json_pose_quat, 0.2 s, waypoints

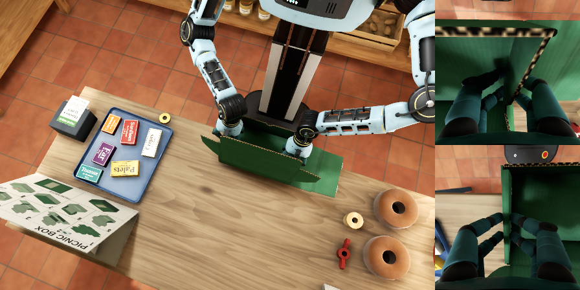R 406 -134 934, 0 -8 -100, -1 100 -8, 8, tips 19 -13 129, 19 11 127, -19 11 128, -19 -13 129. L 402 111 881, 21 1 -98, -1 100 0, 0, tips 17 5 130, 19 -8 130, -19 -7 130, -19 6 131. Base. Camera 797 9 1960, -31 -15 -94, -35 94 -3
{"right": {"position": [0.406, -0.134, 0.934], "rotation": [0.002, -0.007, 0.999, -0.038], "gripper": 0.008, "thumb": [0.019, -0.013, 0.129], "index": [0.019, 0.011, 0.127], "middle": [-0.019, 0.011, 0.128], "ring": [-0.019, -0.013, 0.129]}, "left": {"position": [0.402, 0.111, 0.881], "rotation": [0.107, -0.007, 0.994, 0.003], "gripper": 0.000, "thumb": [0.017, 0.005, 0.130], "index": [0.019, -0.008, 0.130], "middle": [-0.019, -0.007, 0.130], "ring": [-0.019, 0.006, 0.131]}, "base": [0.000, 0.000, 0.000]}

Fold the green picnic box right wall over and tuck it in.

{"right": {"position": [0.407, -0.132, 0.960], "rotation": [0.002, -0.007, 1.000, 0.002], "gripper": 0.003, "thumb": [0.019, -0.011, 0.128], "index": [0.019, 0.008, 0.126], "middle": [-0.019, 0.008, 0.127], "ring": [-0.019, -0.012, 0.129]}, "left": {"position": [0.402, 0.112, 0.872], "rotation": [0.106, -0.007, 0.994, 0.003], "thumb": [0.018, -0.010, 0.123], "index": [0.019, 0.013, 0.119], "middle": [-0.018, 0.012, 0.120], "ring": [-0.019, -0.017, 0.118]}}
